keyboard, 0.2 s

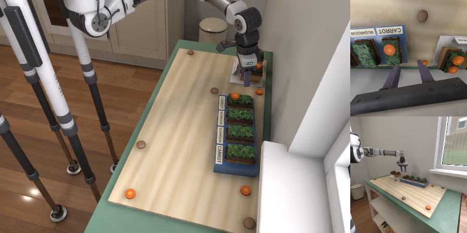R 251 612 794, 15 99 1, -1 0 100, 43. Base. Camera 1545, 0 71 70, 100 0 0

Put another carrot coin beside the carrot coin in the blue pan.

> d27 f18 w25 q6 l7
